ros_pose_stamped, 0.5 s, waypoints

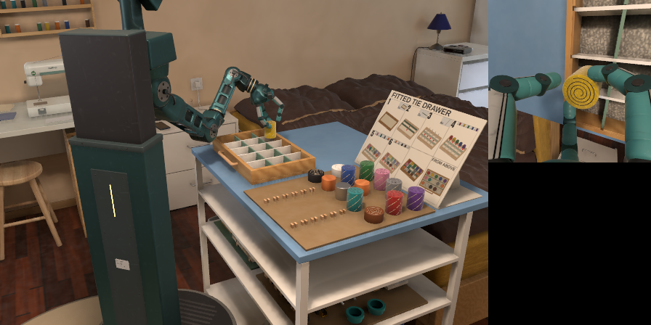R 601 -236 125, 10 -40 -91, -22 88 -41, 42, tips 0 -21 148, 29 17 152, -29 17 152. Base. Camera -1150 -758 724, 86 32 -39, 34 -94 -3
pose: {position: {x: 0.6010, y: -0.2358, z: 0.1246}, orientation: {x: -0.119, y: 0.970, z: -0.210, w: 0.024}}
gripper: {position: 0.0422}
thumb: {thumb_x: 0.0000, thumb_y: -0.0207, thumb_z: 0.1478}
index: {index_x: 0.0291, index_y: 0.0168, index_z: 0.1518}
middle: {middle_x: -0.0292, middle_y: 0.0169, middle_z: 0.1515}
base: {forward: 0.0000, left: 0.0000, turn_left: 0.000}

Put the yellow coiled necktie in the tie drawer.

pose: {position: {x: 0.6010, y: -0.2361, z: 0.0831}, orientation: {x: -0.119, y: 0.971, z: -0.207, w: 0.023}}
gripper: {position: 0.0273}
thumb: {thumb_x: 0.0000, thumb_y: -0.0209, thumb_z: 0.1481}
index: {index_x: 0.0115, index_y: 0.0066, index_z: 0.1451}
middle: {middle_x: -0.0115, middle_y: 0.0066, middle_z: 0.1448}
